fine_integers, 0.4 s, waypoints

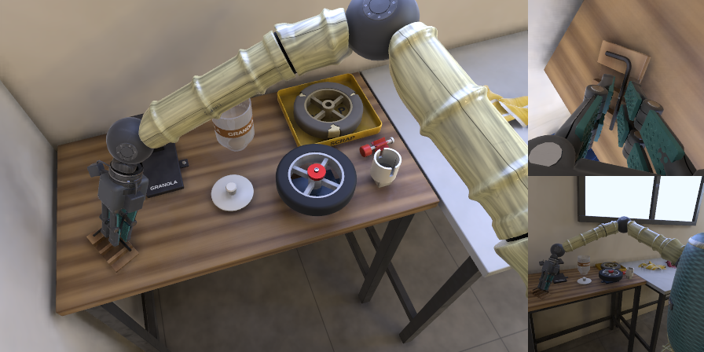R 880 -187 842, 19 47 -86, -32 -80 -51, 16. Camera 395 43 1612, 26 -51 -82, -92 -38 -6
88031,-18655,84220,-25647,5001,-1365,1606

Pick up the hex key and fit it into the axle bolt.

88037,-18567,83218,-25624,5114,-1389,1606
